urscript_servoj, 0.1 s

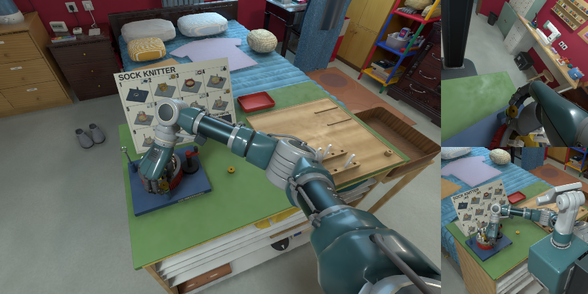R joints 61 22 -63 73 96 -90 -82, 518 6 100, 0 0 -100, -60 80 -1, 23, tips 14 26 125, 24 64 126, 6 64 126, -10 43 56, -22 42 51. Torso joints 708. Base. Head -20 47. Camera 129 -29 648, 64 -23 -73, -34 -94 0
servoj([1.0588, 0.3778, -1.1010, 1.2784, 1.6726, -1.5733, -1.4235])
rq_move(193)
set_thumb([0.014, 0.026, 0.125])
set_index([0.024, 0.064, 0.126])
set_middle([0.006, 0.064, 0.126])
set_ring([-0.010, 0.043, 0.056])
set_little([-0.022, 0.042, 0.051])
set_torso([0.708])
set_base([0.000, 0.000, 0.0000])
set_head([-0.3487, 0.8213])

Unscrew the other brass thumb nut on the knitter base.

servoj([0.9726, 0.5149, -1.0617, 1.5136, 1.5460, -1.2915, -0.9306])
rq_move(174)
set_thumb([0.015, 0.022, 0.124])
set_index([0.024, 0.069, 0.126])
set_middle([0.006, 0.070, 0.125])
set_ring([-0.010, 0.041, 0.059])
set_little([-0.022, 0.042, 0.053])
set_base([0.000, 0.000, 0.0005])
